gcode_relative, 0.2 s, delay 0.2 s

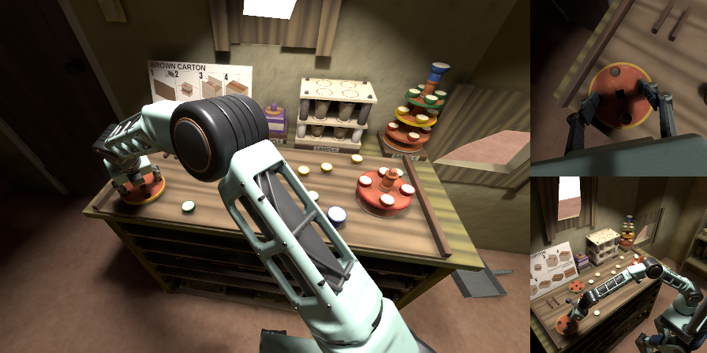R 460 620 56, 36 35 -87, 70 -72 0, 89. Base. Head 8 45. Camera 0 146 606, 70 10 -71, 14 -99 0

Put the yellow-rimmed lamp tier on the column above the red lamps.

G91 G1 X0.1 Y0.0 Z-0.4 A0.0 B0.0 C0.0 S64.6
